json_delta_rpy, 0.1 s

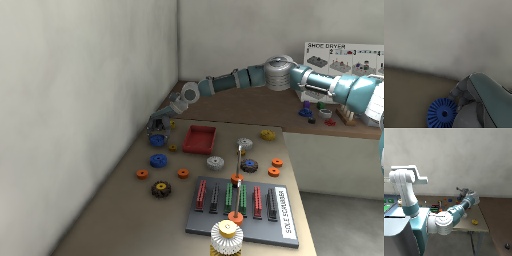R 757 -322 26, 11 36 -93, 96 -29 0, 35, tips 15 9 125, 15 74 126, 6 43 68, -9 40 61, -21 39 55. Base. Camera 501 574 538, 12 -88 -45, -99 -14 1

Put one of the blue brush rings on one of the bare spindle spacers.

{"arm": {"position": {"x": -9.3, "y": 11.2, "z": 12.3}, "rotation": {"roll": 0.0, "pitch": 0.0, "yaw": 1.2}, "grip": 0.21, "middle": {"middle_x": 0.0, "middle_y": 0.0, "middle_z": -1.0}, "ring": {"ring_x": -0.4, "ring_y": -0.1, "ring_z": -1.6}}}
